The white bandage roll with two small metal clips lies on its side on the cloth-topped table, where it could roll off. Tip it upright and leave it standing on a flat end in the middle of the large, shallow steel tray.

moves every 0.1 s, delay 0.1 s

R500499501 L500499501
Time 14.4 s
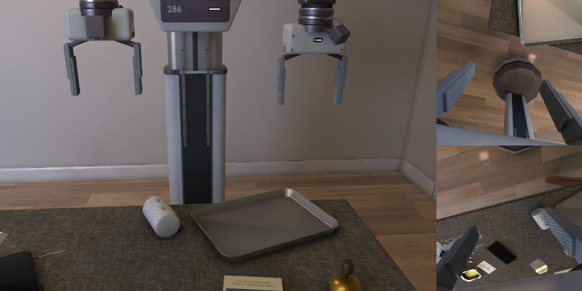C520 R448540428500600500600500507104e397452452 L545547439500600500400500493104e592458470

R503503497499499499500
R509508491497497498500e508499497
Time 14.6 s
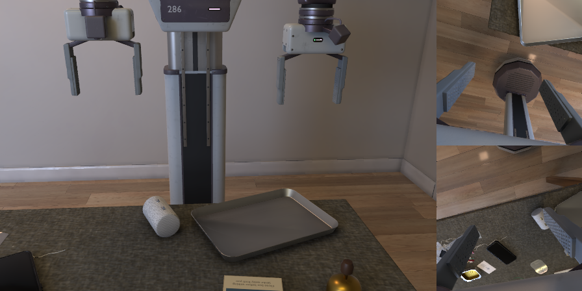C520 R449540427500600500600500507104e397452452 L545547439500600500400500493104e592458470

R518519481494493495500e511505494
R527528472490489493500e511519490
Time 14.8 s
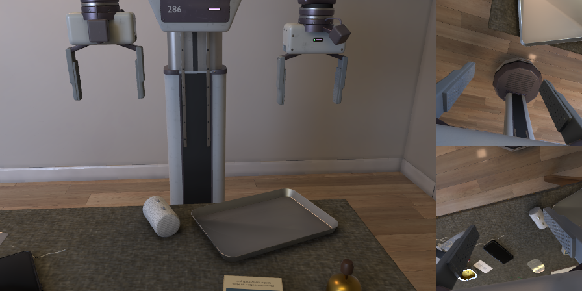C520 R452543424503600497599497511104e399452451 L545547439500600500400500493104e592458470

R532538468487486490500e505536489
R533542467485484489500 L499500501
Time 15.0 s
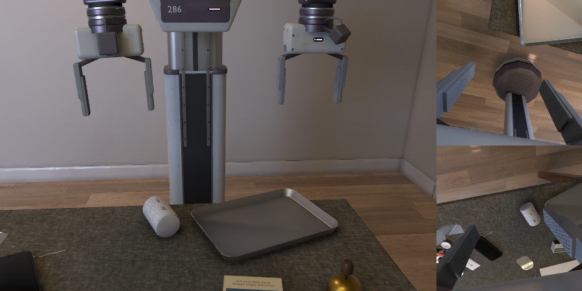C520 R458551417510599489598493521104e401458449 L546547439500600500400500493104e592458470

R529543471485484489500
R525542475486485490500
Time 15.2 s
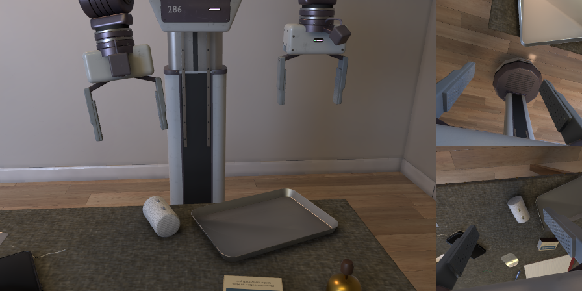C520 R464559411518597482594488532104e401466448 L545547438500600500400500493104e592458470

R518535483488489491500
R511525490492492494500
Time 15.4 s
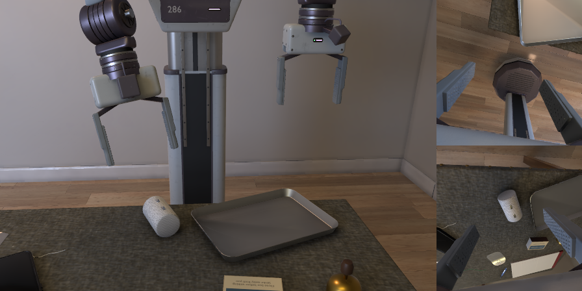C520 R469567407526594476590486541104e400474447 L545547438500600500400500494104e592458470

R505513496495496496500
R502505499
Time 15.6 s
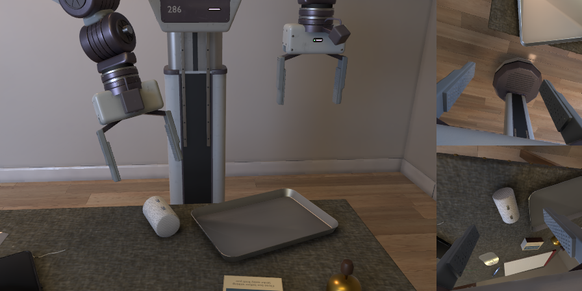C520 R470570406529592474588485545104e399477448 L545547439500600500400500493104e592458470

hold
R500499501
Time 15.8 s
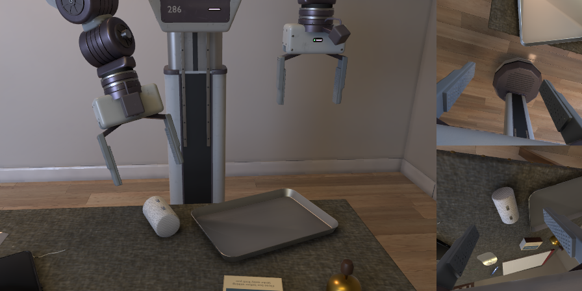C520 R470571406530592473588484545104e398478448 L545547439500600500400500493104e592458470

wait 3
R499499502
hold
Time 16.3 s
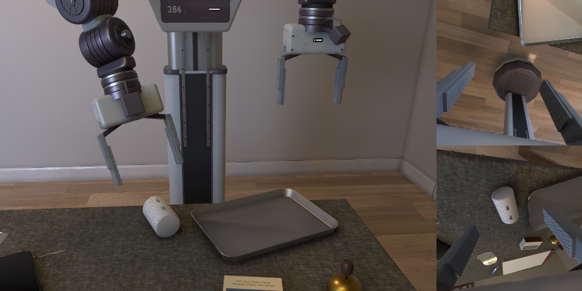C520 R470571406530592473588484545104e398478448 L545547439500600500400500493104e592458470

hold
hold
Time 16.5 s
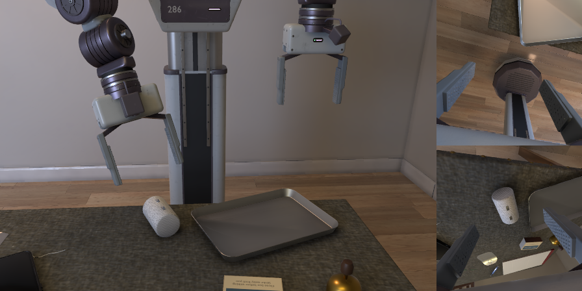C520 R470571406530592473588484545104e398478448 L545547439500600500400500493104e592458470

R501505500500500500460
R503512499
R505522497e511513496
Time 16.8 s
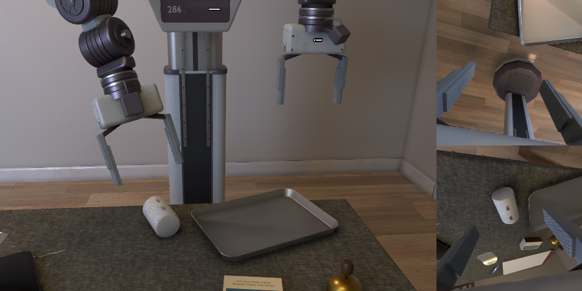C520 R470572406530592473588484545100e399479448 L545547439500600500400500493104e592458470

R506528496e513517496
R506531495e516523496
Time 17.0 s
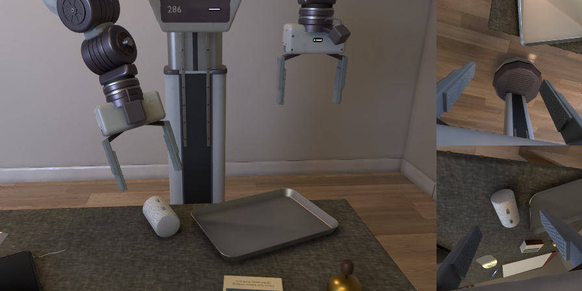C520 R471577405530592474588484545084e401482447 L545547439500600500400500493104e592458470

R506532495e516525497
R505528496e514521498
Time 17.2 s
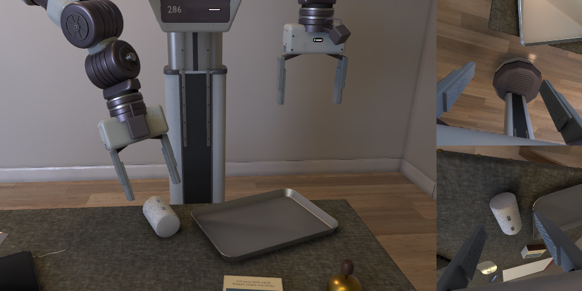C520 R473583404530592474588484545066e404487447 L545547438500600500400500493104e592458470

R505523497e514518498
R504515498e510513499
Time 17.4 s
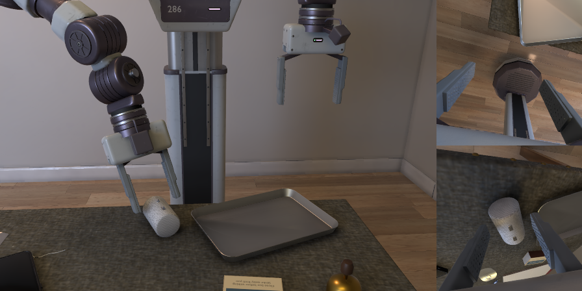C520 R474589403530592474588484545064e406490446 L545547439500600500400500493104e592458470

R502510499e508509499
hold
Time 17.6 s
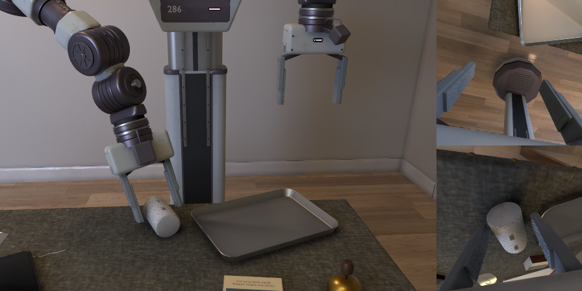C520 R474592402530592474588484545064e408492446 L545547439500600500400500493104e592458470

hold
hold
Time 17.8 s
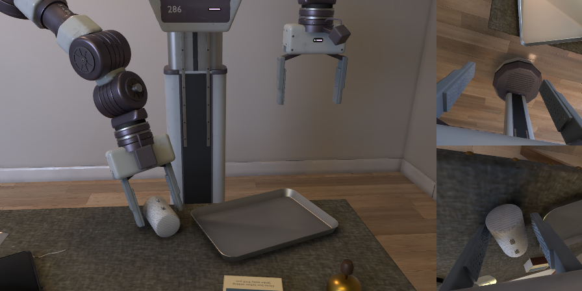C520 R475593402530592473588484545064e408492446 L545547439500600500400500493104e592458470

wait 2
R500499501500500500474
hold
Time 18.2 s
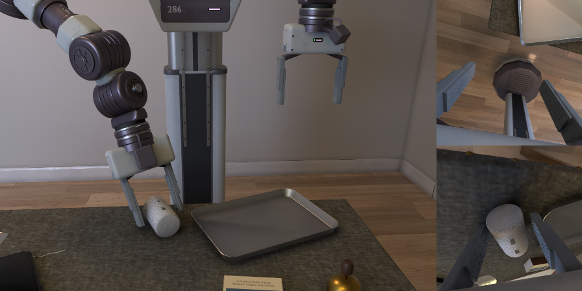C520 R475593402530592473588484545064e408492446 L545547439500600500400500493104e592458470

hold
hold
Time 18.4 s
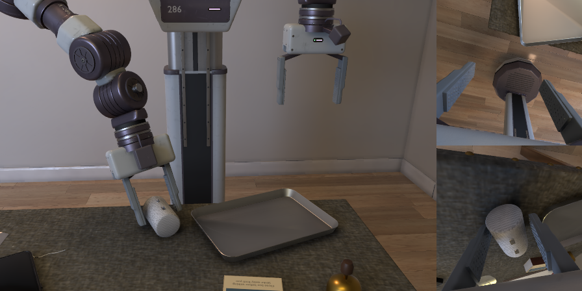C520 R475593402530592474588484545050e408492446 L545547439500600500400500493104e592458470

hold
hold
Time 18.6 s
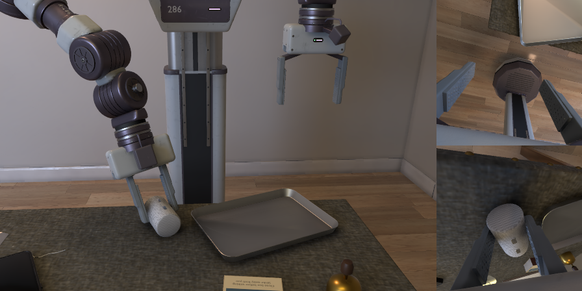C520 R475593402530592474588484545044e408492446 L545547439500600500400500493104e592458470

hold
R499499501499500500492
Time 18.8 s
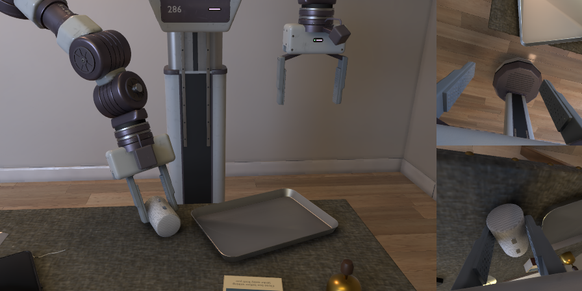C520 R475593402530592474588484545044e408492446 L545547439500600500400500493104e592458470

R500498501
R500495501
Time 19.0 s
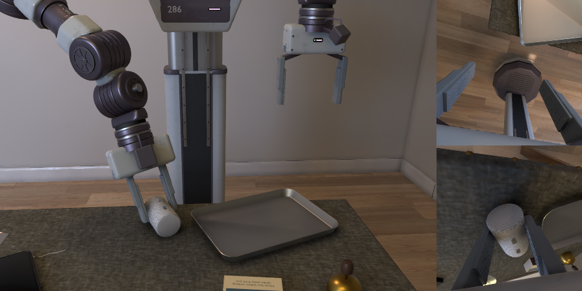C520 R475593402530592473588485545044e408492446 L545547439500600500400500493104e592458470

R501490501500499501500
R501485501499496503500
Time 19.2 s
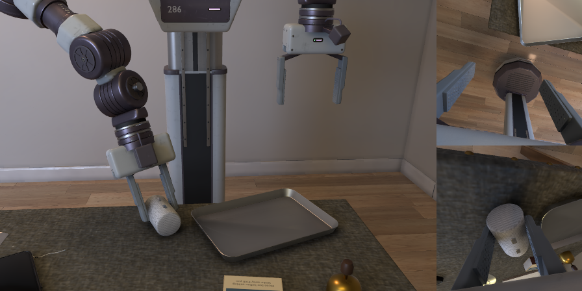C520 R475591402530592473588485545044e407491446 L545547439500600500400500493104e592458470

R503483501496492507500
R504482501494486512500
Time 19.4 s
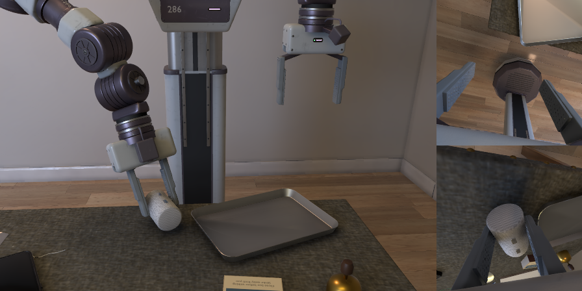C520 R475588402527592472586489550044e409488445 L545547439500600500400500493104e592458470

R506483501492482516500
R506483500491480518500
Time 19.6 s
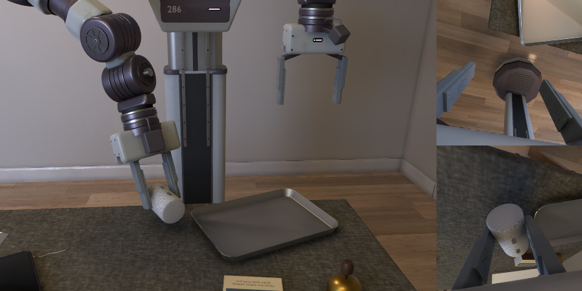C520 R476585402521593471580501560044e413484444 L545547439500600500400500493104e592458470

R508485500491480519500e539478492
R509485499491480519500
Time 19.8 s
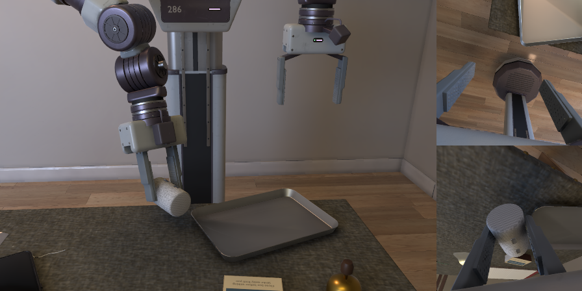C520 R478582402514593467570514570044e420480442 L545547439500600500400500493104e592458470

R510486499491479519500
R511487499491479519500
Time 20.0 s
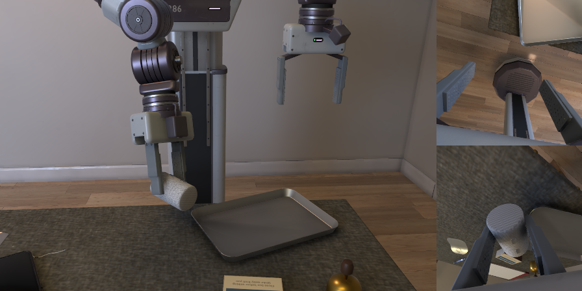C520 R480579401507593463556527578044e427476441 L546547439500600500400500493104e592458470

R512488500491479519500
R513488499490480519500
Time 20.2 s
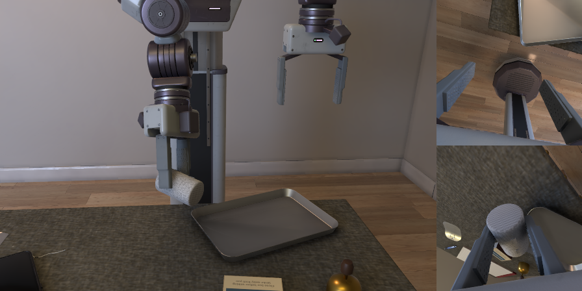C520 R482577401501591458540539583044e435473441 L546547439500600500400500493104e592458470

R514489499490479519500e539499502
R514490499490479519500e537501504
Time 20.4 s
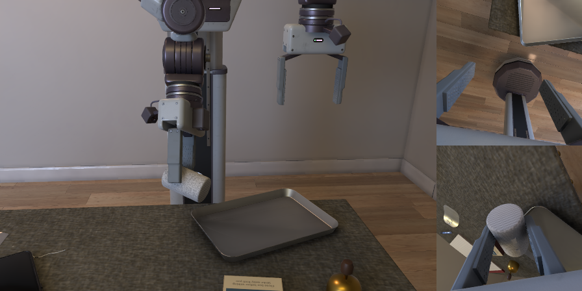C520 R485575400496587451522549584044e443472442 L546547439500600500400500493104e592458470

R515491499491479519500e532506505
R516492499491480519500e532509506
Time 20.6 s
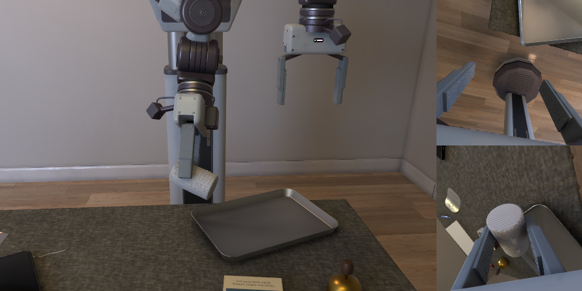C520 R488573400492583445503556583044e449472443 L546547439500600500400500493104e592458470

R516493499491480519500e529513505
R517493499490479518500e526513507 Le500502499
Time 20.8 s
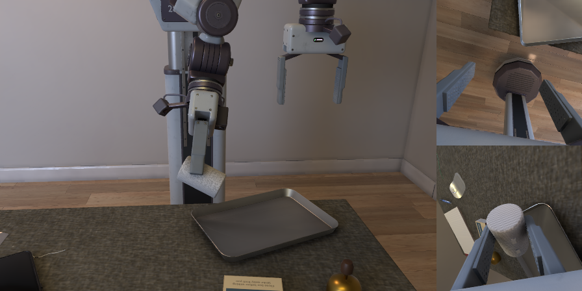C520 R492572400490578439484560579044e455474444 L546547439500600500400500493104e592458470

R517494499490479518500e522515506
R518494499490479518500e521514507
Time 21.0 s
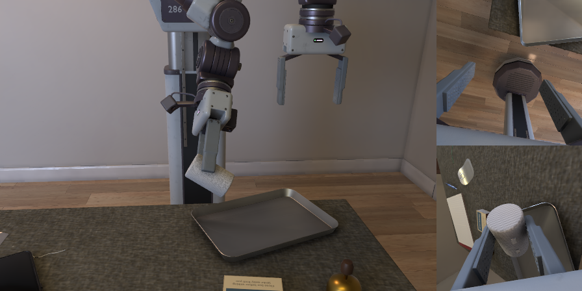C520 R495571399490573432466561571044e459477446 L546547439500600500400500493104e592458470

R518496499490479519500e519516506
R519496499490479519500e516518507
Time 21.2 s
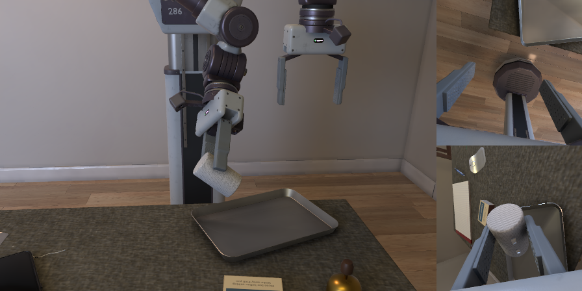C520 R499570399491567426448560560044e463479447 L546547438500600500400500493104e592458470

R518500501491480518500e511520505
R519499500491480518500e507521505
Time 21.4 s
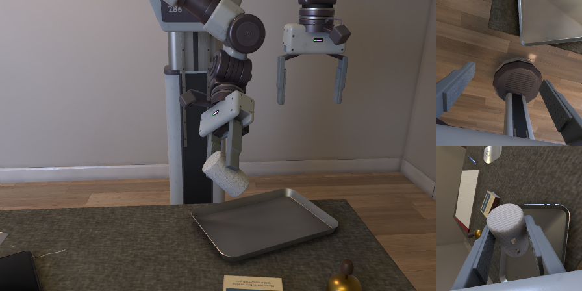C520 R503570399494561421433556549044e466483448 L546547439500600500400500493104e592458470

R519500500490479518500e505520505
R519501500490479519500e503518503
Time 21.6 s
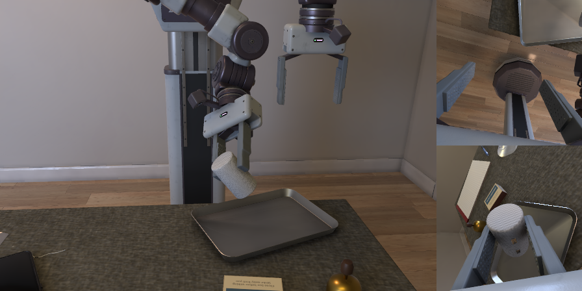C520 R507570398498555417420549535044e467487449 L546547439500600500400500493104e592458470

R518503501490479518500e501514502
R518505501491479518500e501509502
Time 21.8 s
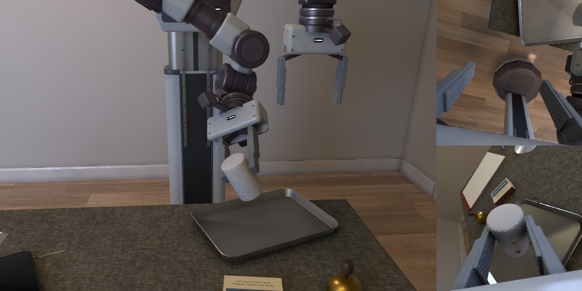C520 R511571398503550413410540520044e468491450 L546547439500600500400500493104e592458470

R518507502491479518500e502506502
R517509502491478519500e503502502
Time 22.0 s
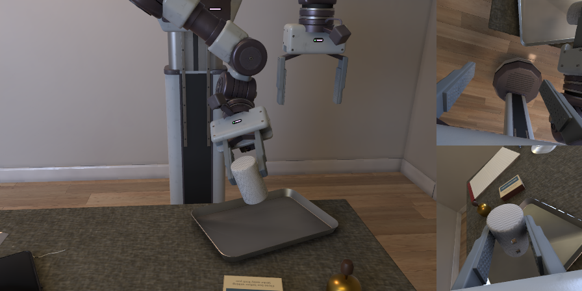C520 R515572398509545411404529504044e468492450 L546547439500600500400500493104e592458470

R515510502491479518500e505499502
R512512502492480516500e508496503
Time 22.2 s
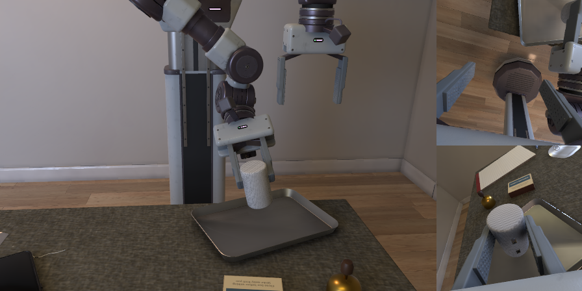C520 R518575398517541410402515489044e469493451 L546547439500600500400500493104e592458470

R509512503494484513500e508498503
R506511503496489509500e507502504
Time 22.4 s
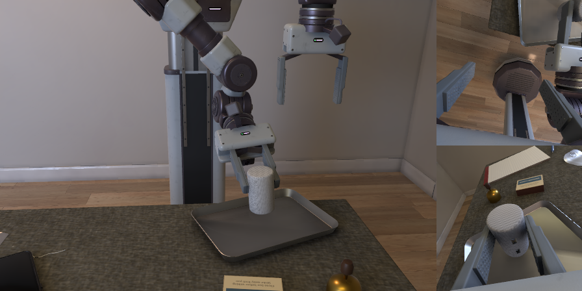C520 R520577398523538411403505477044e470492452 L546547439500600500400500493104e592458470

R503508502498494505500e503503502
R501505501499497502500e500504501
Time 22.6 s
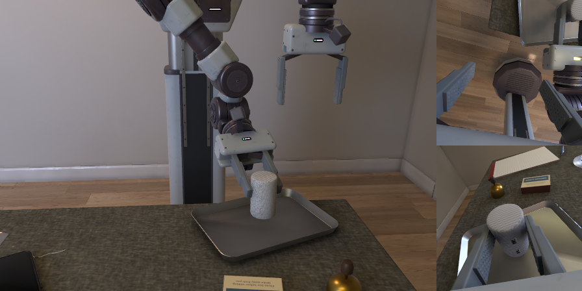C520 R521579399526538411404501472044e471493452 L546547439500600500400500493104e592458470

R499503501e498504500
hold
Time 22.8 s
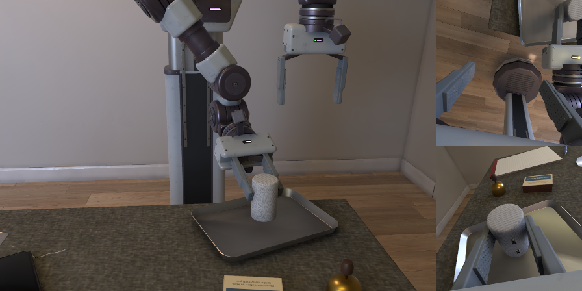C520 R522580399527538411404500471044e471494452 L546547439500600500400500493104e592458470

hold
hold
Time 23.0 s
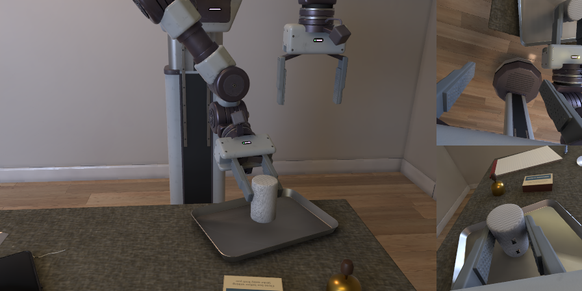C520 R521580399527538411404500471044e470494452 L546547439500600500400500493104e592458470

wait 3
R498498501
hold
hold
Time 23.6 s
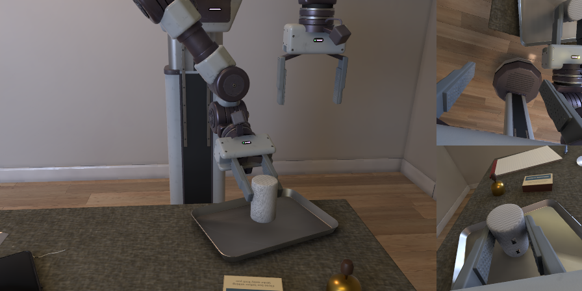C520 R521580399527538411404500471044e470494452 L546547439500600500400500493104e592458470

hold
R499500501
R499501501
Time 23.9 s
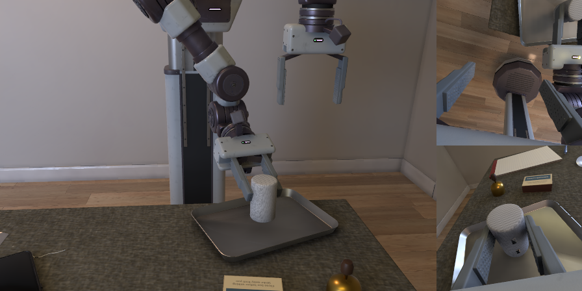C520 R521580399527538411404500471044e470494452 L546547439500600500400500493104e592458470

R499503501e499505501
R499503501e497506500
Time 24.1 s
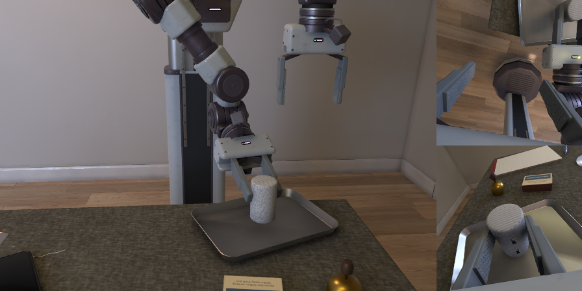C520 R521581399527538411404500471044e470494452 L546547439500600500400500493104e592458470

R499504501e496507500
R499504502e497506500
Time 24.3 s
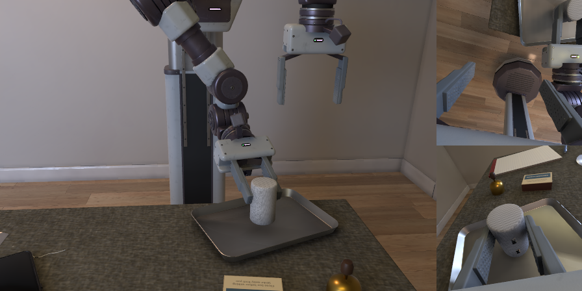C520 R521582399527538411404500471044e469496452 L546547439500600500400500493104e592458470

R499503502e497505500
R499503501e497505500
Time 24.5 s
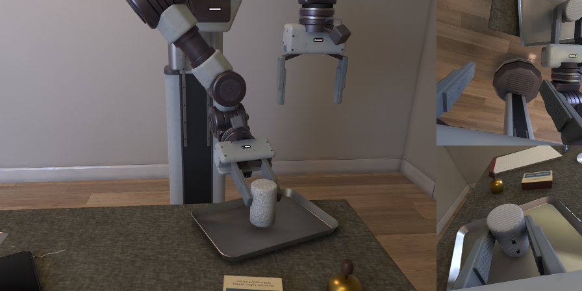C520 R521583399527538411404500471044e468497451 L546547439500600500400500493104e592458470

R499502501e497505500
R499503501e497505500
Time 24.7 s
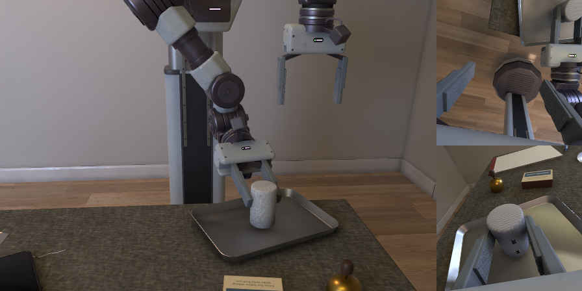C520 R521584399527538411404500471044e467498451 L546547439500600500400500493104e592458470

R499503501e497505500
R499503501e498506501
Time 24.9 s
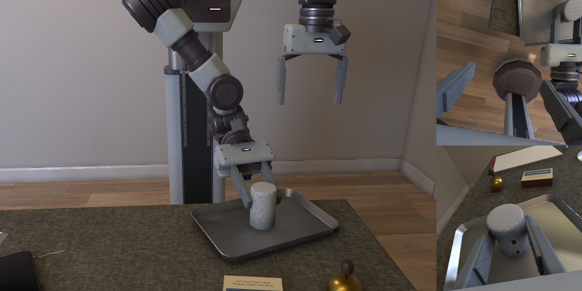C520 R521584399527537411404500471044e467498451 L546547439500600500400500493104e592458470

R499499501e501499500
Re503499501
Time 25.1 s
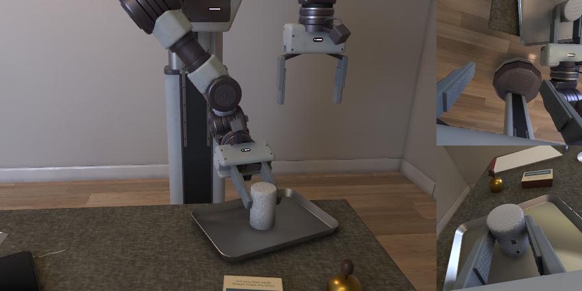C520 R521584399527537411404500471044e466499451 L546547439500600500400500493104e592458470

hold
hold
